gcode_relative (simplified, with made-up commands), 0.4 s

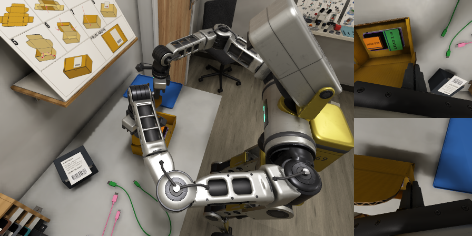R 532 -117 175, 14 2 -99, 37 -93 3, 2. L 530 102 174, 14 -2 -99, 35 94 3, 2. Base. Camera 301 491 770, 14 -64 -75, -96 -26 5

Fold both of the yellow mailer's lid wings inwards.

T1 G91 G1 X-35.0 Y11.5 Z-24.2 A9.4 B-19.1 C-22.6 S0.0
T2 G91 G1 X-34.7 Y-11.6 Z-25.1 A-9.2 B-19.3 C22.6 S0.5
